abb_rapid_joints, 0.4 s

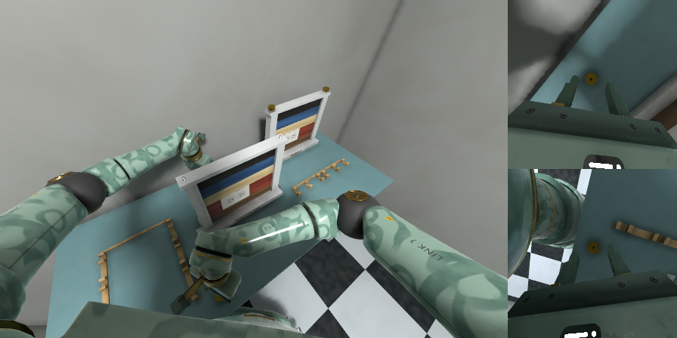R joints 68 -7 -105 101 -138 92 -75, 191 114 75, -21 8 -98, 34 94 0, 51. L joints 63 35 -67 66 -141 82 -16, 603 276 74, 21 -7 -97, -34 -94 0, 50. Torso joints 349. Base. Camera 141 10 624, 67 8 -74, 12 -99 0
T_ROB_R: MoveAbsJ [67.5,-7.2,-105.2,101.2,-138.2,91.9,-75.3], vmax, fine, tool0;
T_ROB_R: g_MoveTo 51.0;
T_ROB_L: MoveAbsJ [63.4,34.7,-66.5,65.5,-140.9,81.9,-15.8], vmax, fine, tool0;
T_ROB_L: g_MoveTo 50.4;
Set_torso [349.1];
Set_base [0.0,0.0,0.0];

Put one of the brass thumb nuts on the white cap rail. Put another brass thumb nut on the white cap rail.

T_ROB_R: MoveAbsJ [63.6,-7.1,-108.2,95.5,-139.0,87.2,-77.2], vmax, fine, tool0;
T_ROB_R: g_MoveTo 42.0;
T_ROB_L: MoveAbsJ [60.4,31.3,-66.1,58.6,-140.2,76.2,-17.1], vmax, fine, tool0;
T_ROB_L: g_MoveTo 42.1;
